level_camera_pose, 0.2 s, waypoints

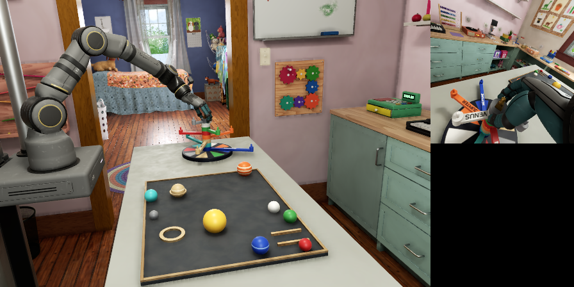R -51 278 1247, 32 92 24, 61 -1 -79, 34, tips 13 16 105, 18 62 105, 3 63 106. Base. Camera 421, -1 29 96, 100 5 0
R487569562532592524561499421034t500500500i500500500m500500500 B500500500

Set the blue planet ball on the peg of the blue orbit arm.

R484565560532591524561500421050t500492500i500508500m500507500
